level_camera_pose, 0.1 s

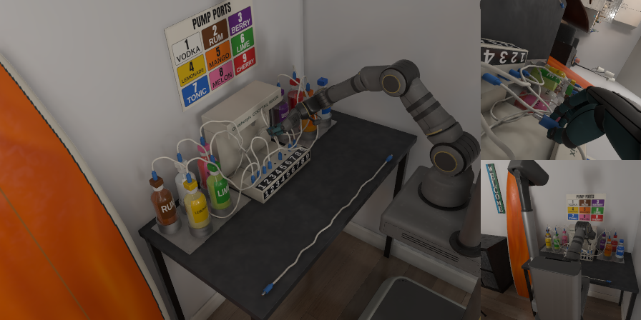R 19 851 1245, -81 45 37, -43 -3 -90, 8, tips 12 28 104, 21 49 106, 5 48 105. Base. Camera 1072, -7 62 78, 99 11 0
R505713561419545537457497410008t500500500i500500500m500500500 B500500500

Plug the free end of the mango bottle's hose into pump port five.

R506718562414519547451490414000t502519493i497489496m500492496
